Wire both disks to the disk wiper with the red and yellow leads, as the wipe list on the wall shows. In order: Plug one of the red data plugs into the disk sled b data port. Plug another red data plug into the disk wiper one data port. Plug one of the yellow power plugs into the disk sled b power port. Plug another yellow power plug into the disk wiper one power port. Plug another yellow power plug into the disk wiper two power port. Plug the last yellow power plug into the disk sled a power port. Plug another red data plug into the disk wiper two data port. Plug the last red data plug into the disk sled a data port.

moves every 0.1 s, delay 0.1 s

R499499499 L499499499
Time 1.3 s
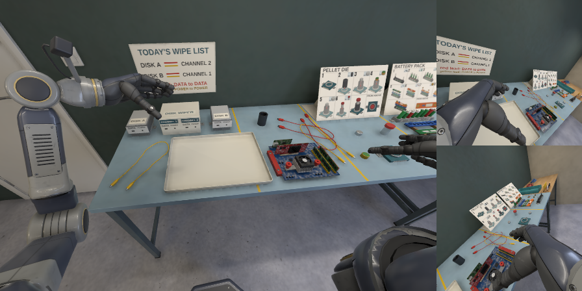C544 R610567321470557576594502535096t515488623i521606624m504606625r487607622l472604602e605613255 L467551349586551499491514401096t515512623i521394624m504394625r487393622l472396602e412597285 E490544

R499497499 L499497499
R499491499e500492500 L500491498e500492500
R500483498e498484500 L500483498e501484499
R500477498e500478501 L500477498e500478500
R499473498e505474502 L499474498e499475502
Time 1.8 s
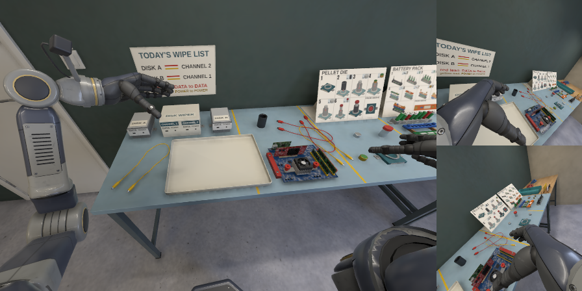C544 R610566321470557576594502535096t515488623i521606624m504606625r487607622l472604602e606612255 L467551349586551499491514401096t515512623i521394624m504394625r487393622l472396602e412597285 E490544

R499475499e504475502 L499475499e500476502
R500478499e501479501 L499478499e501479501
R500480499e499481500 L500480499e500481500
R500480498e499481500 L500480499e500481499
R499481498e497482500 L499481498e500482499
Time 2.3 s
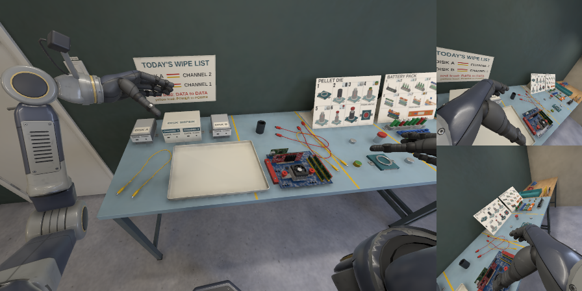C544 R610565321470558576594502535096t515488623i521606624m504606625r487607622l472604602e607612255 L467550349586551499491514401096t515512623i521394624m504394625r487393622l472396602e412597285 E490544

R499486498e493487498 L499486498e501486497
hold
hold
hold
hold
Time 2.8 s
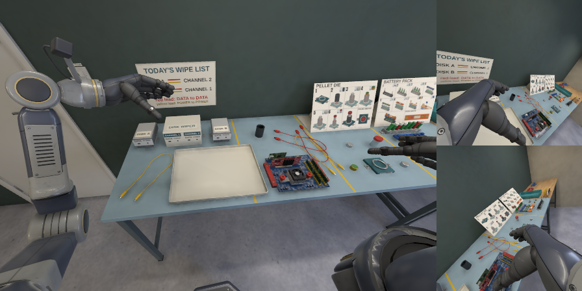C544 R610567321470558576594502535096t515488623i521606624m504606625r487607622l472604602e605613255 L467552349586551499491514401096t515512623i521394624m504394625r487393622l472396602e412597285 E490544

R500498499
hold
Li499500500m500507500r500502500
Li497500500m500533494r500520501l501508504
Li495500500m501555473r501552487l503537506
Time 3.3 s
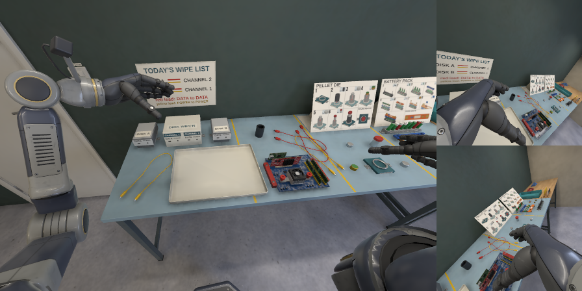C544 R610567321470558576594502535096t515488623i521606624m504606625r487607622l472604602e605613255 L467551349586551499491514401096t515512623i521394624m504398625r487395622l472396602e412597285 E490544

Li495500500m502551457r502563458l507561486
Lm502528460r502543447l506554460
Lm501509478r502515460l505527455
Lm500502492r501501486l501504473
Lm500501495r500500498l500500491
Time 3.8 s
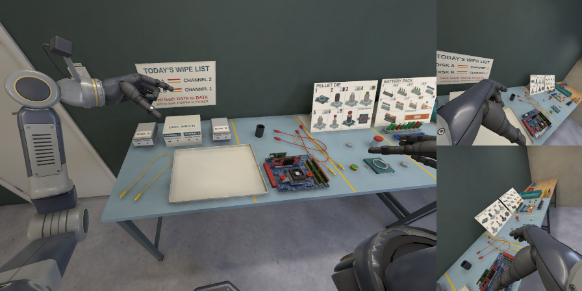C544 R610567321470558576594502535096t515488623i521606624m504606625r487607622l472604602e605613255 L467551349586551499491514401072t515512623i515395624m506456579r490460570l479462567e412597285 E490544

Lr500500498
Rm500498500 Lr500499497l500500498
Ri498500500m500481499r500489501l500498501
Ri496500500m500456485r500458494l502476507 Lr500500498l500500498
Ri495500500m502445462r502436467l506446496 Lr500500499l500500498
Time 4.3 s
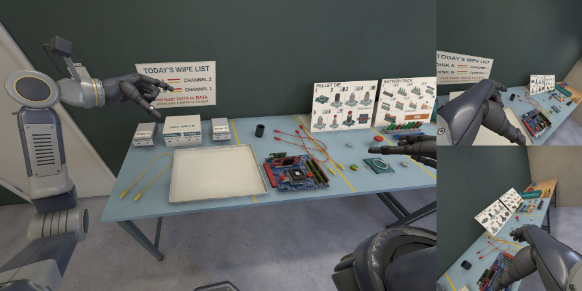C544 R610567321470558576594502535096t515488623i520606624m504595625r487600622l472602603e605613255 L467551349586551499491514401072t515512623i515395624m506457575r490460567l479461562e412597285 E490544

Rm502458456r503449447l507439468
Ri498500500m502482468r502476456l504462454
Rl502488463
Rm500499494l500500483
Rm500500496r500501495l501500494
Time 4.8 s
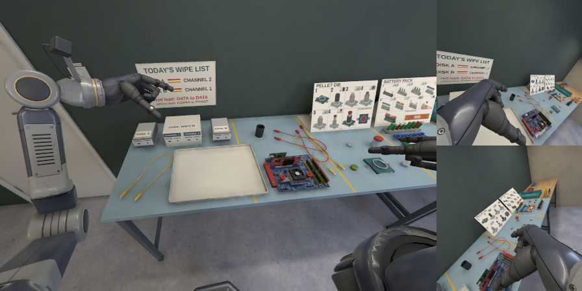C544 R610567321470558576594502535072t515488623i516605624m506544578r490539571l478539563e605613255 L467551349586551499491514401072t515512623i515395624m506457575r490460566l478461560e412597285 E490544

Rr500500498
Rm500500498r500500498
R492503504501498496500t500508501i500492501r500500499 L494505498502498503500t500492502i500514502
R481510513501493490500t500512501i500489501 L485514497504494508500t500488501i500517498
R473515519501490486500t500512501i500488501 L478521496505491512500t500489501i500515496
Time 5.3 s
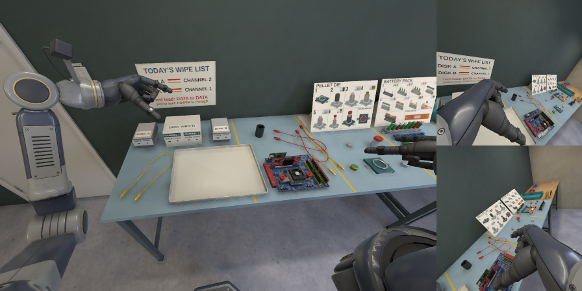C544 R607568323471558576593498538065t515492624i516600625m506544574r490540567l479539559e604614255 L465553349584555502493516401064t515508624i515403625m506457575r490460566l478461560e412598284 E490544

R471517520501490485500t500511498i499487492 L476523496506490513500t500490498i500512486
R471517520502490485500t500511491i500486486r500500499 L476523496507490513500t500491494i501512485
R471516520502490485500t501513483i501488483 L478522496506490513500t500488486i501511488
R471516520502490485500t500510485i501490490 L479522496506490513500t500489484i501510495
R472517521502489484500t500511490i501490496 L479523496506491513500t501488488i501506499
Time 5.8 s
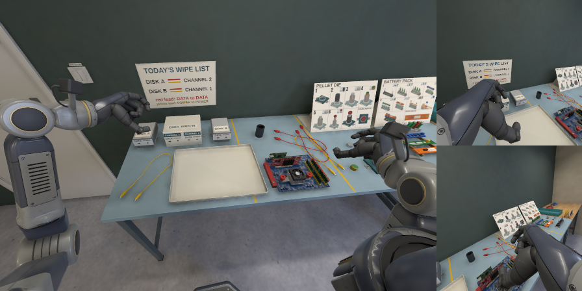C544 R592578335474565571579472555033t517513613i516578610m506544574r490540566l479539559e590625255 L452567349566571524506527404033t516489615i516425608m506457575r490460566l478461560e409605275 E490544

R472517521501489484500t501511496i501491499e473512493 L478523496506491513500t501488494i501505500
R472517520501490485500t501507498i501495498m500500499r500501499l500500499e476509493 L478523497506490513500t500494499i500502499m500500499
R471517520502490486500t500501500i500498500m501500500r500501500l500501500e476509493 L479523497506490513500t500492498i502511496m500500497r500500498l501500498
R472517520502490485500t500499500 L479524496506490513500t500499499i500501500m500500499r499500500l501500500
R472517520502490485500t500500501m500500501l500500501 L479524497506490513500m500500501r500500501
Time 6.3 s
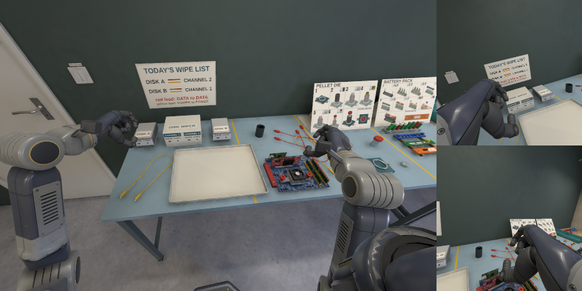C544 R577588347480570568555450567019t517523606i517569607m506544574r490541566l479539559e575631252 L439581348540581543515540410014t516475606i518435606m506457573r490460565l479461559e410615263 E490544

R472517521502489485500t500503499i500496499 L479524497506491513500t501500500r500500501l500500501
R472517521501489485500t501512496i502488495m500500497r500500497l500500498 L479524497506491513500
R472517520501490485500t500502500i500501500m499500500r500499500l501500500 L480524497506490513500
R472517520502490485500i499504501m500500501 L480524497506490513500
R472517520502490485500m500500502r500500501l500500501 L480524497506490513500
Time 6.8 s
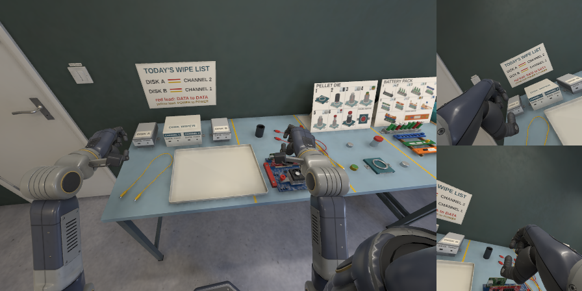C544 R561598359488574566523437574010t517529605i518564606m506544573r490540565l479539559e569633251 L426594348511581557520555419016t517475606i517432607m506457575r490460566l479461560e421626249 E490544

R472517520502490485500 L479525498506490513500
R472517520502489486500 L479526498507490513500
R479513516501492489500e515495511 L484520498505492511500
R491506507 L493508499
R498500500501499499500
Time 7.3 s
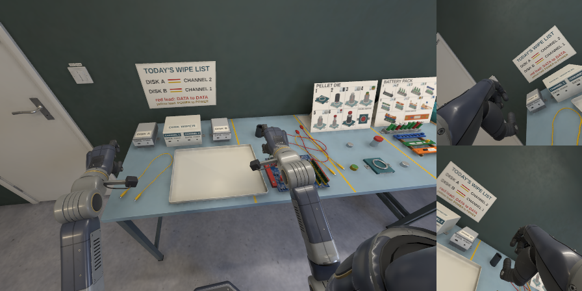C544 R548606370495574567494433574015t517525607i517569607m506544574r490540566l478539559e573632256 L415606347483574565519567428016t517475606i517432607m506457575r490460566l479461560e438634235 E490544

hold
R500499498 L500499498
hold
hold
hold
R502499498 L501499498
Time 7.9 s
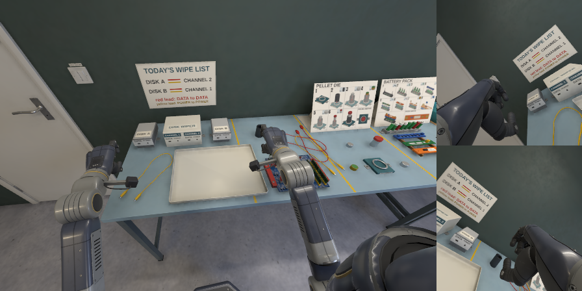C544 R548606370495574567494433574016t517525607i517569607m506544574r490540566l478539559e573631256 L415606347483574565519567428016t517475606i517432607m506457575r490460566l479461560e438634235 E490544

hold
hold
hold
E502499
E515491
E533479
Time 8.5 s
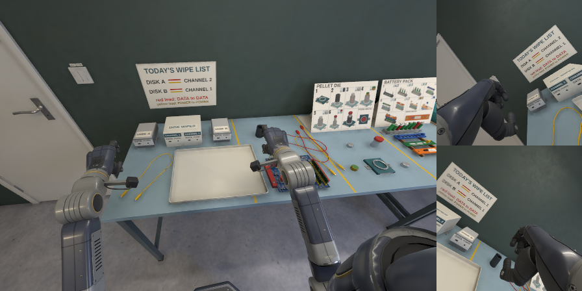C543 R550606369496574567495433574016t517525607i517569607m506544574r490540566l478539559e574632254 L417606348484574565518567428016t517475606i517432607m506457575r490460566l479461560e439634236 E491543

E542472
E534478
hold
hold
hold
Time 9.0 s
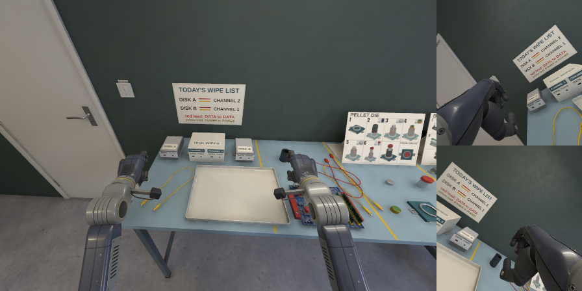C537 R571609359506574567506433574016t517525607i517569607m506544574r490540566l478539559e577634242 L436609359494574567506567426016t517475606i517432607m506457575r490460566l479461560e441636244 E500537

hold
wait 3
B503497500
B508490499
B514482498
B519474497
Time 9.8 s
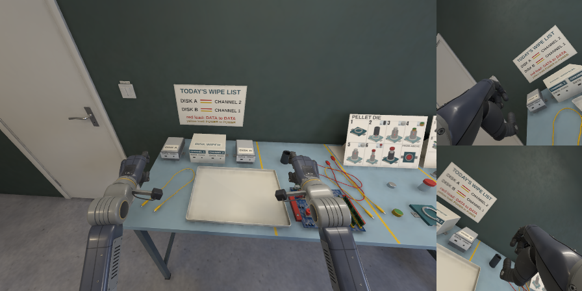C537 R572608359507574567506432573016t517525607i517569607m506544574r490540566l478539559e578634243 L437609360495574567506567426016t517475606i517432607m506457575r490460566l479461560e442636245 E500537

B524467496
B529461496
B533457496
B536453495
B538449495
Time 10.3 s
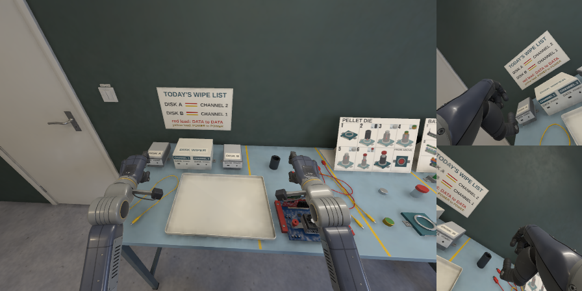C537 R572609359506574567506433574016t517525607i517569607m506544574r490540566l478539559e580634244 L437609359495574567506567426016t517475606i517432607m506457575r490460566l479461560e443636247 E500537

B539447495
B540447494
B540447494
B539448494
B537451495
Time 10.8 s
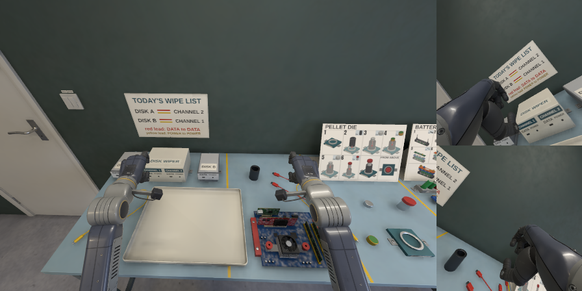C537 R571609358506574567507433574016t517525607i517569607m506544574r490540566l478539559e577634242 L437609359495574567506567426016t517475606i517432607m506457575r490460566l479461560e440636244 E500537

B534455495
R498499498 B530459496
R498499498500500500500 B526464496
R498498497 B522471497
B517478498
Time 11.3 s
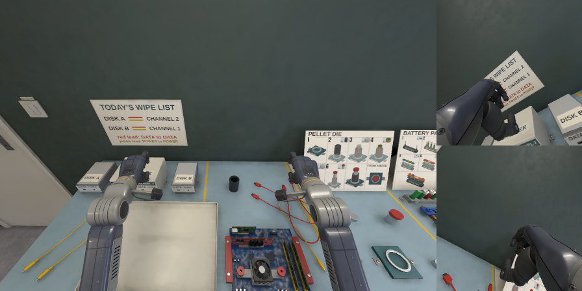C537 R571609358506574567507433574016t517525607i517569607m506544574r490540566l478539559e577634242 L436609359494574567506567426016t517475606i517432607m506457575r490460566l479461560e441636245 E500537

B511486499
B505493499
hold
hold
hold
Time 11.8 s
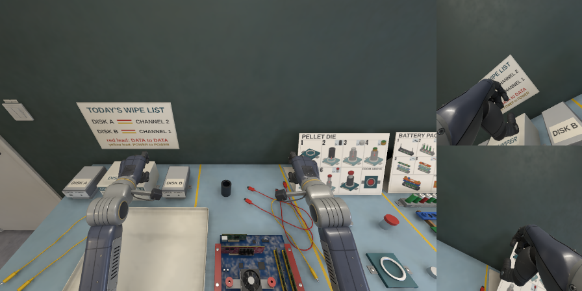C537 R571609358506574567507433574016t517525607i517569607m506544574r490540566l478539559e576634241 L436609359495574567506567426016t517475606i517432607m506457575r490460566l479461560e440636244 E500537

hold
hold
hold
hold
hold
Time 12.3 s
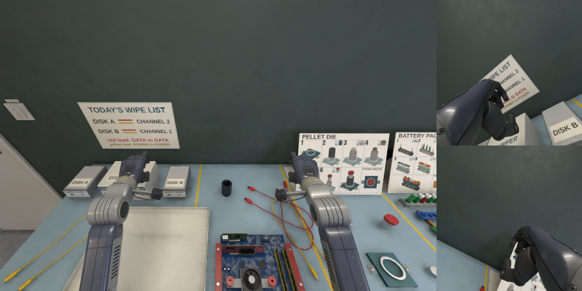C537 R571609358506574567507433574016t517525607i517569607m506544574r490540566l478539559e577634242 L437609359495574567506567426016t517475606i517432607m506457575r490460566l479461560e440636244 E500537

hold
R494510499495503505500
R489520500490507511500
R487523501489508513500
R487523501489508513500
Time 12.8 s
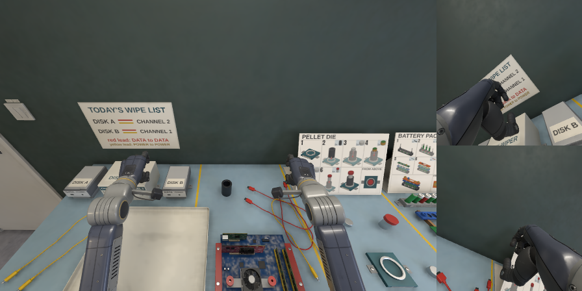C537 R569613358503579561516440578016t517525607i517569607m506544574r490540566l478539559e576634244 L437609359495574567506567426016t517475606i517432607m506457575r490460566l479461560e440636244 E500537

R487523500488507512500
R487524500488507512500
R487524500489508513500
R486525500489508513500
R485528500489507513500
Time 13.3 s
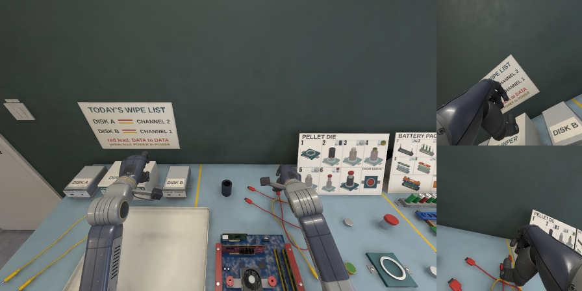C537 R561627358490590543540464585016t517525607i517569607m506544574r490540566l478539559e576633250 L437609359495574567506567426016t517475606i517432607m506457575r490460566l479461560e441636244 E500537

R484532500489507513500e501498509
R481537499490507512500e498500505
R478540499492507512500e493502500
R479538499494506510500
R483532499496504508500
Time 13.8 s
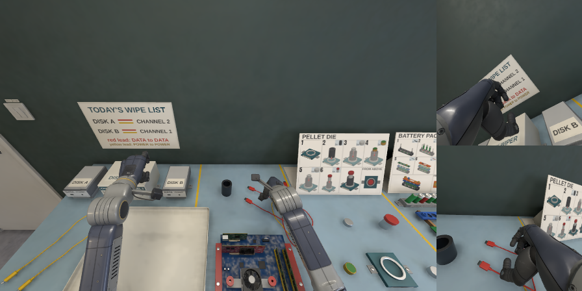C537 R550647358472592528557493582016t517525607i517569607m506544574r490540566l478539559e574633253 L437609359495574567506567426016t517475606i517432607m506457575r490460566l479461560e441636244 E500537

R490518499
R497505499
hold
hold
hold
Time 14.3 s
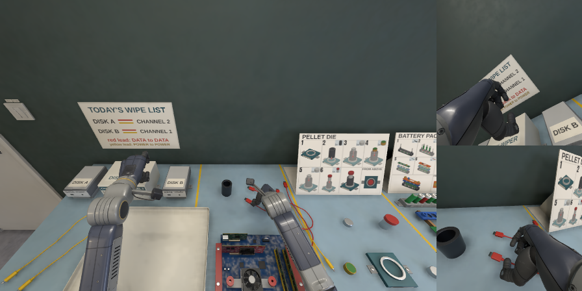C537 R545656358466591525560500580016t517525607i517569607m506544574r490540566l478539559e572634252 L437609359495574567506567426016t517475606i517432607m506457575r490460566l479461560e441636244 E500537

hold
hold
R500498499
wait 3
R496510502
R493520505500501501500
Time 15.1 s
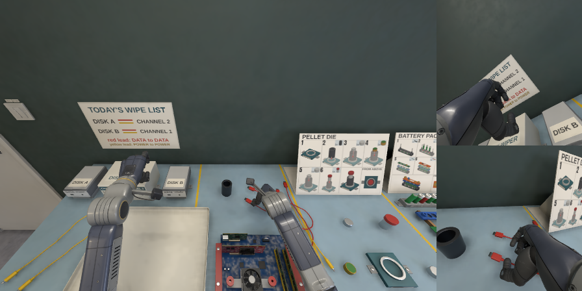C537 R545656358467591526560500580016t517525607i517569607m506544574r490540566l478539559e572634252 L437609359495574567506567426016t517475606i517432607m506457575r490460566l479461560e441636244 E500537

R492523505
R492521504
R493517503
R495513503
R496509502
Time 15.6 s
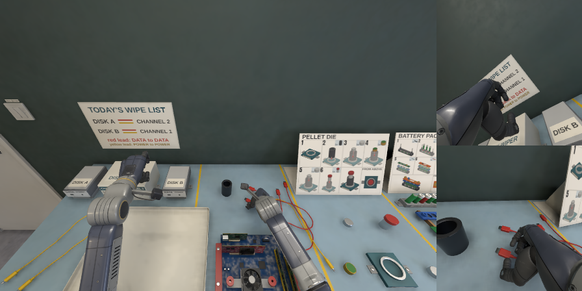C537 R541667361466590526561500580016t517525607i517569607m506544574r490540566l478539559e571634253 L437609359495574567506567426016t517475606i517432607m506457575r490460566l479461560e441636244 E500537

R497507501
R499504501
hold
hold
hold
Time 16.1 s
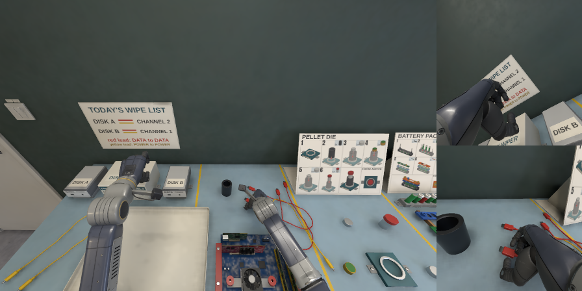C537 R540670362466590526561500580015t517526606i517568607m506544574r490540566l478539559e571634255 L437609359495574567506567426016t517475606i517432607m506457575r490460566l479461560e441636245 E500537

Rt500504500i500496500
hold
Ri500495500
Rt500503501i500496501
Ri501496501
Ri501495500
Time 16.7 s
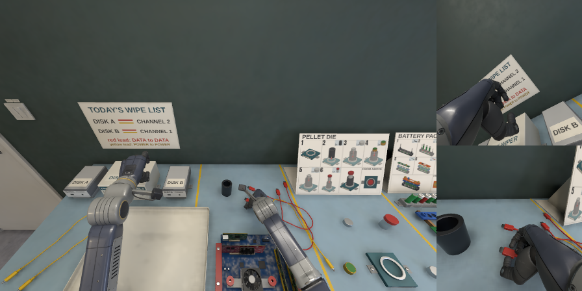C537 R540670363466590526561500580009t518530606i518563608m506544574r490540566l478539559e571634255 L437609359495574567506567426016t517475606i517432607m506457575r490460566l479461560e441636244 E500537

Rt500503500i501495500
Rt500503500i500497500
Rt500503498i500497498m500500499
Rt500507497i501493496m500500497r500500497l501500497
Rt501510495i502490494
